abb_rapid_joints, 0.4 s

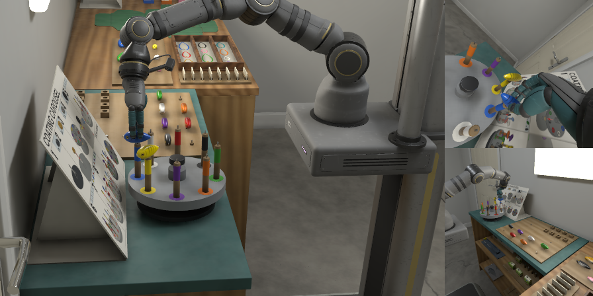R joints 14 57 46 60 -3 60 -70, 580 192 176, 1 -1 -100, 14 99 -1, 11, tips 13 27 104, 20 51 105, 6 52 105. Torso joints 582. Base. Camera 619 1561 785, -15 -89 -43, -99 14 5
MoveAbsJ [13.5,56.6,46.0,59.6,-3.2,59.5,-69.5], vmax, fine, tool0;
g_MoveTo 11.2;
Set_thumb [12.6,27.3,104.5];
Set_index [20.1,50.6,105.3];
Set_middle [5.6,51.6,105.0];
Set_torso [582.1];
Set_base [0.0,0.0,0.0];

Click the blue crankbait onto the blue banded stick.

MoveAbsJ [13.5,56.8,45.9,59.7,-3.3,59.2,-69.6], vmax, fine, tool0;
g_MoveTo 0.0;
Set_thumb [13.0,32.1,103.3];
Set_index [19.4,49.7,104.4];
Set_middle [5.5,49.6,104.4];
